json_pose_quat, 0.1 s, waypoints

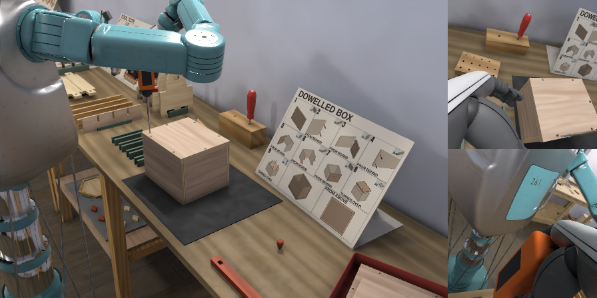R 287 -274 343, -18 -2 -98, -38 92 5, 33, tips -1 22 122, 23 67 124, 6 72 127. L 372 -163 286, -62 -58 -52, -78 37 51, 96, tips 16 13 123, 21 -104 125, 4 -106 126. Base. Camera -672 -934 739, 80 35 -48, 41 -91 1
{"right": {"position": [0.287, -0.274, 0.343], "rotation": [0.093, 0.194, -0.977, -0.008], "gripper": 0.033, "thumb": [-0.001, 0.022, 0.122], "index": [0.023, 0.067, 0.124], "middle": [0.006, 0.072, 0.127]}, "left": {"position": [0.372, -0.163, 0.286], "rotation": [0.487, 0.562, -0.668, 0.026], "gripper": 0.096, "thumb": [0.016, 0.013, 0.123], "index": [0.021, -0.104, 0.125], "middle": [0.004, -0.106, 0.126]}, "base": [0.000, 0.000, 0.000]}

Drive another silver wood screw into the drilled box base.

{"right": {"position": [0.287, -0.273, 0.342], "rotation": [0.093, 0.193, -0.977, -0.008], "gripper": 0.018, "thumb": [0.011, 0.056, 0.111], "index": [0.021, 0.052, 0.118], "middle": [0.005, 0.053, 0.120]}, "left": {"position": [0.372, -0.163, 0.287], "rotation": [0.485, 0.562, -0.669, 0.026], "thumb": [0.015, 0.013, 0.123], "index": [0.021, -0.106, 0.125], "middle": [0.004, -0.107, 0.126]}, "base": [0.000, 0.001, 0.001]}
